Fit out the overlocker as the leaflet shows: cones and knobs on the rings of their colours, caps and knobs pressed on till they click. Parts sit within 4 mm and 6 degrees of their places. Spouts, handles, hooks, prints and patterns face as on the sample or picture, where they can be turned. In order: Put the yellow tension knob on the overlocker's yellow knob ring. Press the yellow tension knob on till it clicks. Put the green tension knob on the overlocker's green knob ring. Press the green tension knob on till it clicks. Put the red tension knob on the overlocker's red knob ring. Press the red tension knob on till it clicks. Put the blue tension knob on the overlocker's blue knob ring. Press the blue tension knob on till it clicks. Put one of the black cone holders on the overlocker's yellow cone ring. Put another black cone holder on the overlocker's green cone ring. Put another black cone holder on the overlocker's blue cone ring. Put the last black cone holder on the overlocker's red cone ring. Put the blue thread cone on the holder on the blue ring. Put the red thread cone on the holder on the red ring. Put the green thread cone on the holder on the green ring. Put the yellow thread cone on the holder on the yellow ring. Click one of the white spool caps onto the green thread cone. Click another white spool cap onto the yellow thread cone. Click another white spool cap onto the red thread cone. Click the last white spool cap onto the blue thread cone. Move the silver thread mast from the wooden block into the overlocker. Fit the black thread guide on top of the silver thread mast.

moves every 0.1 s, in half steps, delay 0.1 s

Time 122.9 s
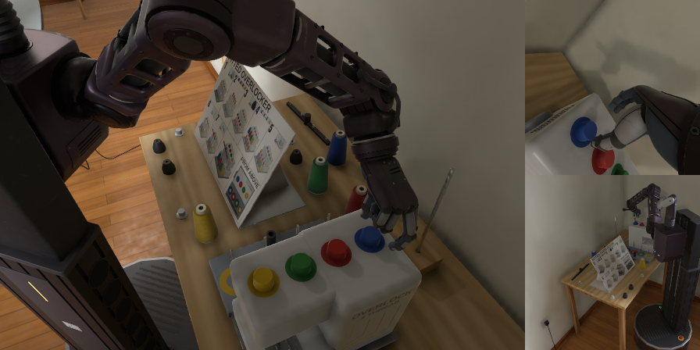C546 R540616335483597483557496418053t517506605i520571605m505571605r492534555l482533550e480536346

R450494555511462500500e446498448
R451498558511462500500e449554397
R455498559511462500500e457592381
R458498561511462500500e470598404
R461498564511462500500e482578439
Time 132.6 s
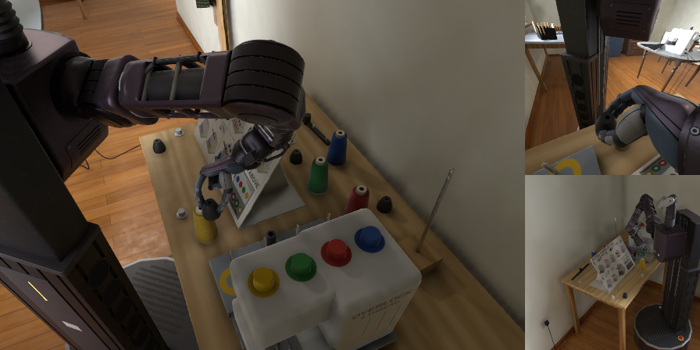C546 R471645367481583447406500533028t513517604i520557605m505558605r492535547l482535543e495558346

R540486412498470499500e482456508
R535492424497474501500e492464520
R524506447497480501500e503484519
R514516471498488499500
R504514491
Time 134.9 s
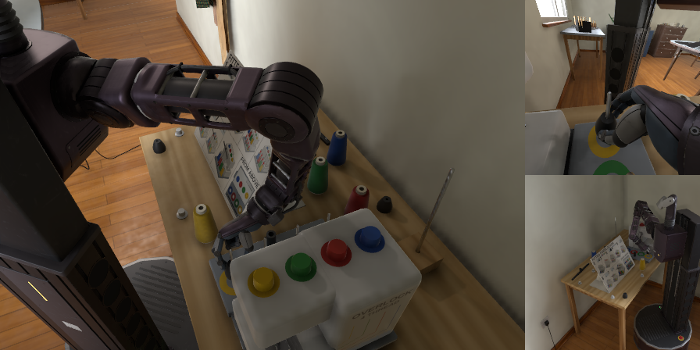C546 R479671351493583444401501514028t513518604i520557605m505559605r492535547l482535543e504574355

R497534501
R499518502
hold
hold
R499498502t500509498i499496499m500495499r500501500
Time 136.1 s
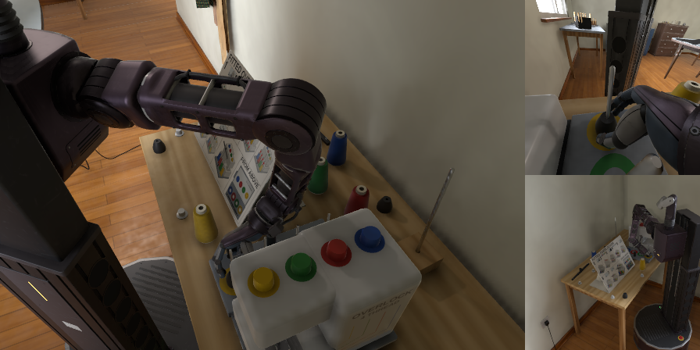C546 R479678351493583444401501514043t513510605i520566605m505567606r492534549l482535544e506580357

R497432501l500499503
R499416502l500500503
R499406502r500500503l501500503
R497406501
R501424503499502502500
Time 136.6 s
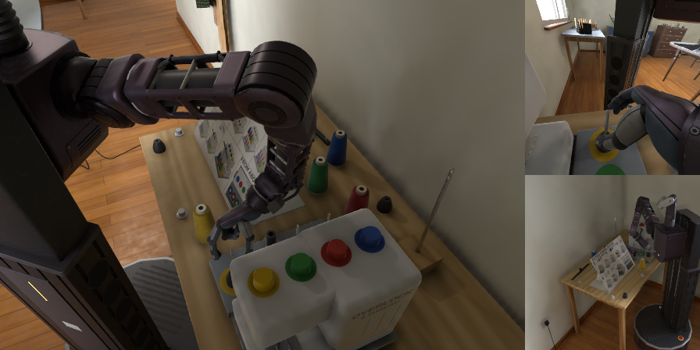C546 R479658351494583445401501514048t513509605i520569605m505569606r492534555l482533549e501564352

R508446507502506501500
R521466517504516500500
R536474528505526498500
R547480534506534496500
R550484537506538496500
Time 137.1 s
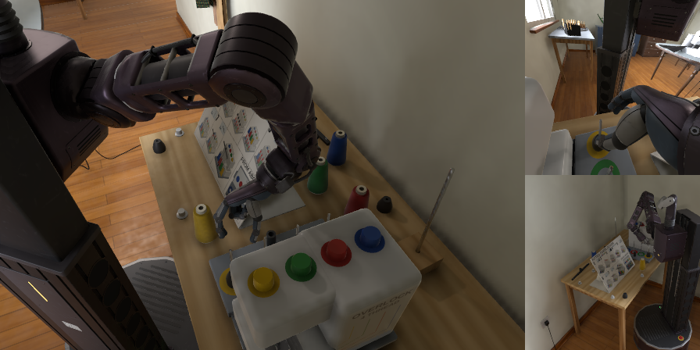C546 R484647355487585449404501526047t513509605i520569605m505569606r492534556l482533550e494553348

R552486538505540493500
R552488538505540493500
R550490537505540493500
R550492537503538493500
R550490537503540493500
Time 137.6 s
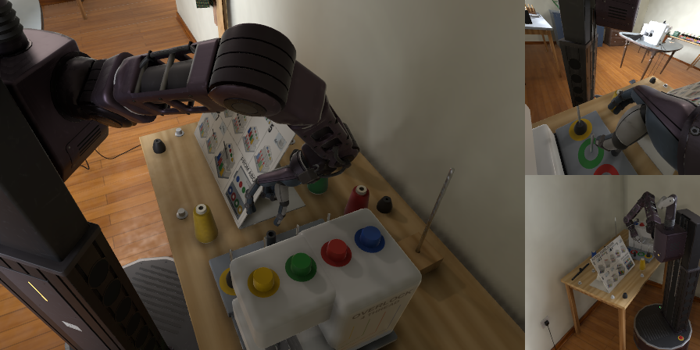C546 R497644364475588459419504558047t513509605i520569605m505569606r492534556l482533550e494555346

R549490539503540493500
R547492538500540494500
R547492538500538494500
R546494536500538494500
R546494536500540494500
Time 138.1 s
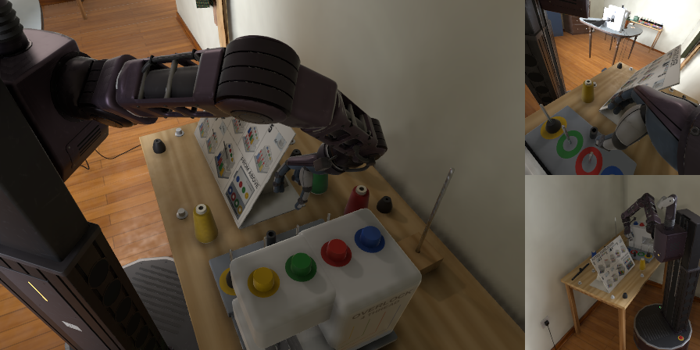C546 R511641375467590472447507584047t513509605i520569605m505569606r492534556l482533550e495559346

R546494536498540495500e505522493
R544494535498540495500e502530484
R542496534498540495500e504534484
R542496534497540497500e504532489
R543496532497540497500e506532491
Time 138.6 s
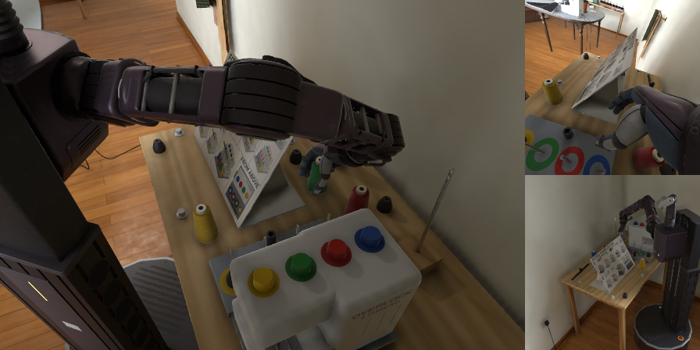C546 R522640383463591482477510597047t513509605i520569605m505569606r492534556l482533550e496564344

R543498532496540499500e504534491
R542498530496540499500e505532493
R541498527496540499500e504530495
R539500526496540499500e503526497
R540500525496538499500
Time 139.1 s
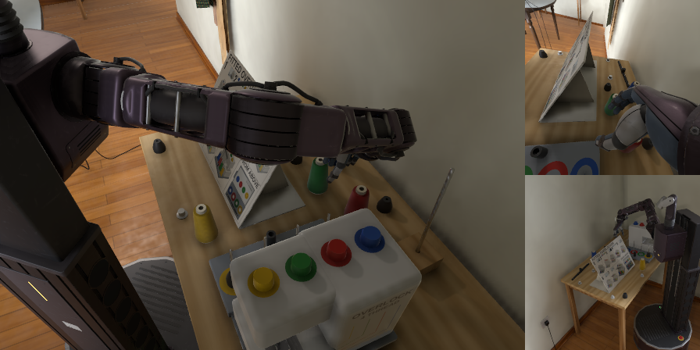C546 R533640391459591493512513598047t513509605i520569605m505569606r492534556l482533550e497571341

R539500522497538501500e507518505
R539502522497540501500
R539504522498542499500
R537504519498540499500
R536504517499540502500
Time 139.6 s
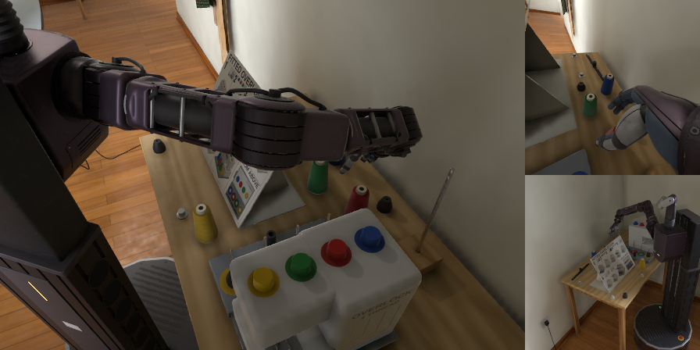C546 R543641396458590506545516588047t513509605i520569605m505569606r492534556l482533550e498575343

R537504515499540502500
R538506513500540500500
R536506512500540500500
R537508510500540500500
R537510510500538500500
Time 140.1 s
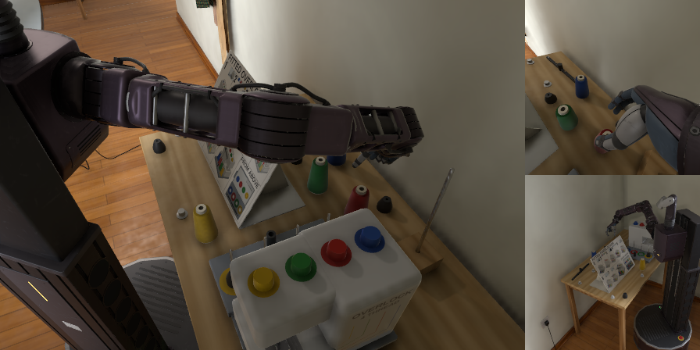C546 R553642400461590520573517566047t513509605i520569605m505569606r492534556l482533550e500574345

R535512510500538500500
R536514508500540500500
R534518507501540498500
R534522507501540498500
R534530507500540500500
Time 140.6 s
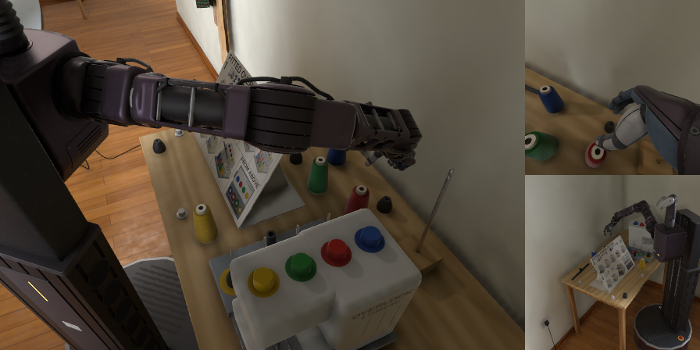C546 R563646402470589533591517537047t513509605i520569605m505569606r492534556l482533550e502574349

R535538505500540500500
R535552505501540498500
R535566505501540498500
R529582503501534498500
R521594502501526498500
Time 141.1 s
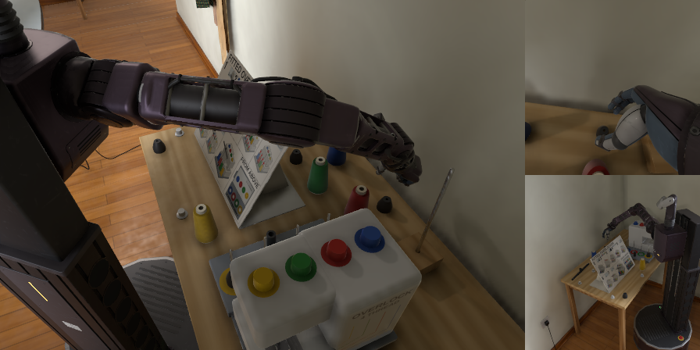C546 R573659404483589542598517504047t513509605i520569605m505569606r492534556l482533550e506579357

R510584502501514498500
R502564501
R498534499498502499500
R497514501
hold
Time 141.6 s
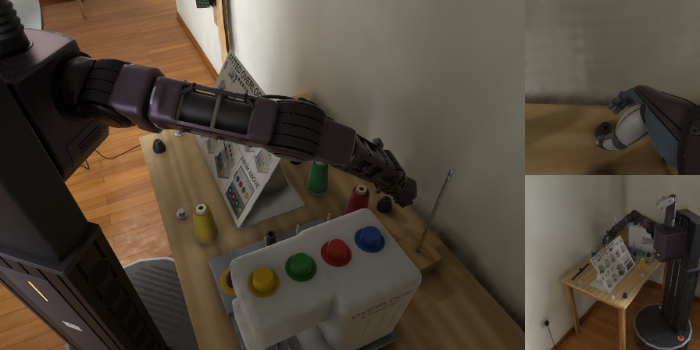C546 R576676404487589543598517495047t513509605i520569605m505569606r492534556l482533550e508592365

hold
hold
R496520500t500498500i500503501m500503500
R493540501i500503501
R493546501i499502500
R495536502
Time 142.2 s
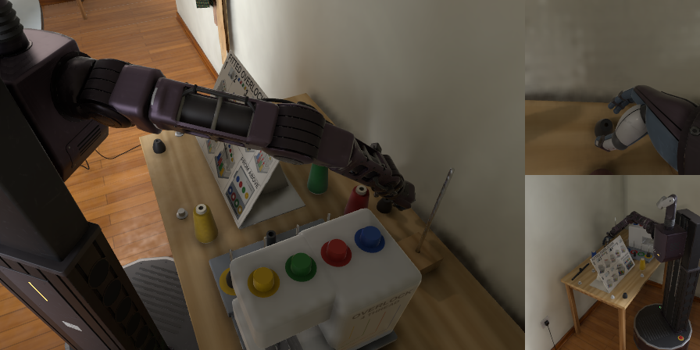C546 R575680404487589543598517495051t513508605i520572606m505571606r492534556l482533550e508596366

R497522501
hold
R497500501
hold
hold
R497500501t500504500i500495500m500495500
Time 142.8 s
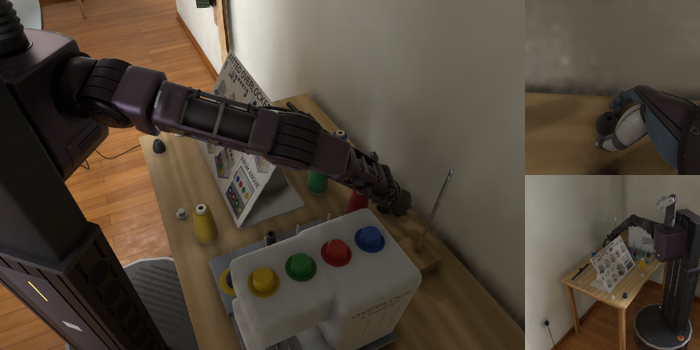C546 R575686404487589543598517495052t513507605i519572605m505572606r492534556l482533550e508601368

R497502501
Rt500504500i500495500m500495500
Rt500504500i500495500m500494500
Rt500504500i500495500m500494500
Rt499504500i500495500m500494500
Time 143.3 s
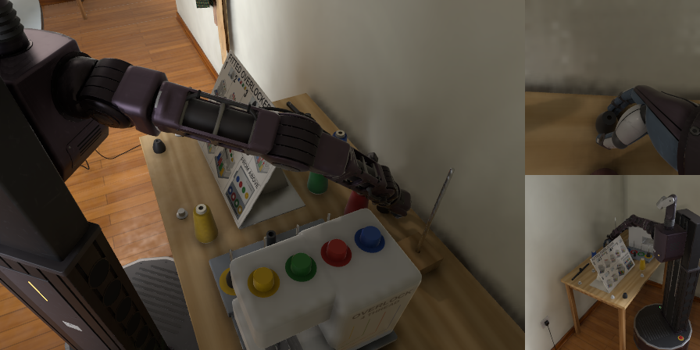C546 R575686404487589543598517495040t513512605i519565605m505564606r492534556l482533550e508602368

Rt499504500i500495500m500494500
Rt500505500i500495500m500494500
Rt500500499i500495500m500499500
Ri500495500
Rt500502500i500499500m500497499
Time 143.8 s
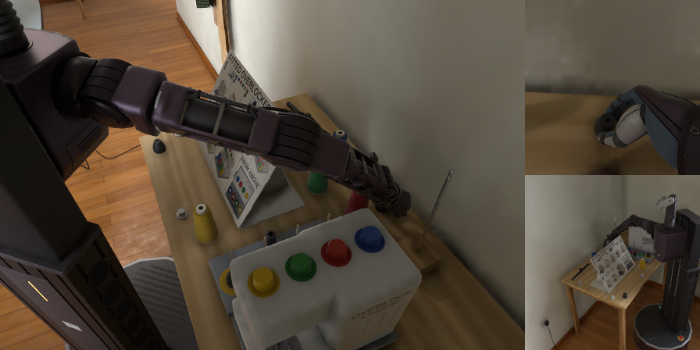C546 R575686404487589543598517495032t513514605i520558606m505559606r492534556l482533550e508602368

Rt501509499i500498499m500495498r500500499l500500499
Rt501514498i500497499m500493498r500500497l500500498
Rt501515497i500495498
R497492503m499493498l501500498
R497484503i499494499r500500498l501500498
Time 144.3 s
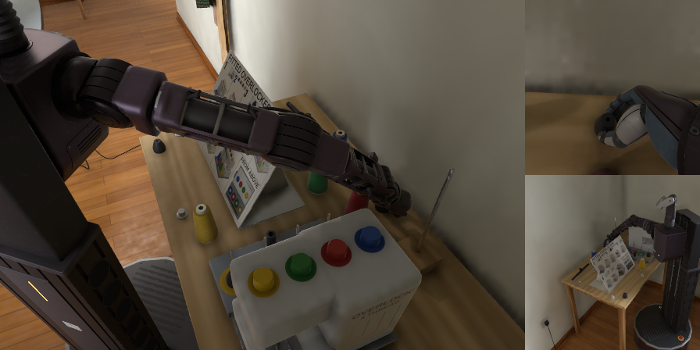C546 R575686404487589543598517495029t513516604i520557605m506558606r492534553l482533548e508602368

R497464501i499495499m499492497r500500498
R497444501500498500500r500500498l500500498
R493418501500492500500
R488402502500486500500r500500498l500500498
R482396501502476501500
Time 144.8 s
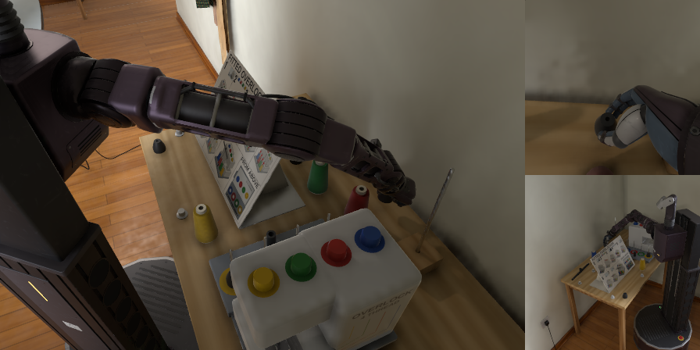C546 R575673403486589543599517498028t513516604i520556605m505558606r492533551l483533546e508592364

R475402498500468500500t500513498r499500498l500501498
R471418497500464500500
R471434497500460500500
R471450497501460503500r500501499l500501499
R469462496501460503500e489504474
